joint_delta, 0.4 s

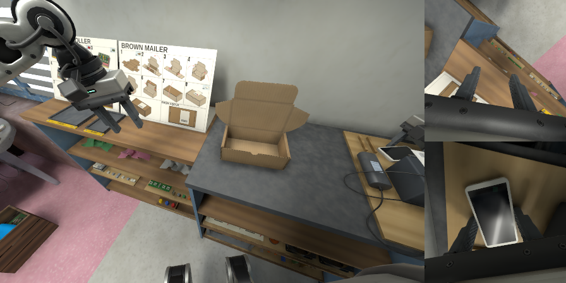R joints 84 73 -101 34 -77 79 -127, 361 -699 841, 0 0 -100, -100 5 0, 61. L joints 83 44 -65 103 -85 103 -121, 437 167 992, 0 -17 -99, 0 99 -17, 50. Torso joints 359. Base. Camera 120 -10 1234, 69 -9 -72, -13 -99 0

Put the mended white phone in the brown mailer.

R627545519635397597586490 B500500500
